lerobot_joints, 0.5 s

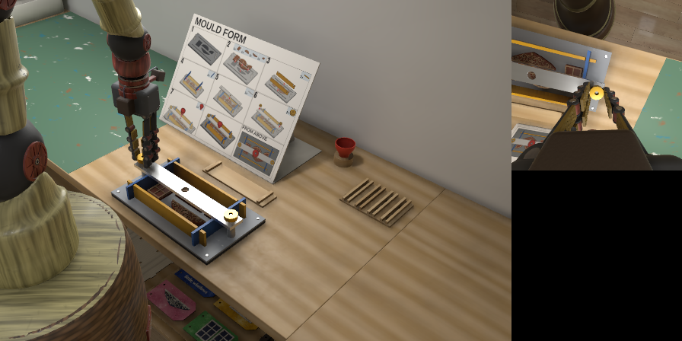R joints -72 9 41 105 1 25 -167, 171 427 82, -1 -1 -100, -85 53 0, 28. Torso joints 255. Base. Camera 319 -649 834, 8 79 -60, 100 -10 1
{"j1.pos": -71.6, "j2.pos": 9.2, "j3.pos": 41.0, "j4.pos": 104.7, "j5.pos": 0.7, "j6.pos": 25.4, "j7.pos": -166.7, "grip.pos": 21, "t1.pos": 255.3, "forward.pos": 0.0, "left.pos": 0.0, "turn_left.pos": 0.0}

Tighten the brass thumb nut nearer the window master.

{"j1.pos": -71.7, "j2.pos": 9.3, "j3.pos": 41.0, "j4.pos": 104.8, "j5.pos": 0.9, "j6.pos": 25.3, "j7.pos": -154.3, "grip.pos": 14, "t1.pos": 255.3, "forward.pos": 0.1, "left.pos": 0.0, "turn_left.pos": 0.0}
